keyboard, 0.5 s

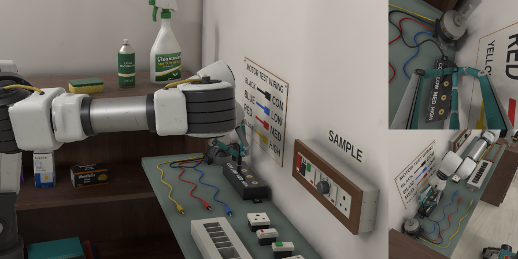R 138 600 1523, 26 85 46, 96 -26 -7, 2, tips 0 -7 197, 6 4 199, -2 7 198. Camera 673, 1 33 94, 100 -2 0

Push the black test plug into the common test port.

> r1 x2 thumb 0 -11 4 index 15 9 7 middle -16 9 7
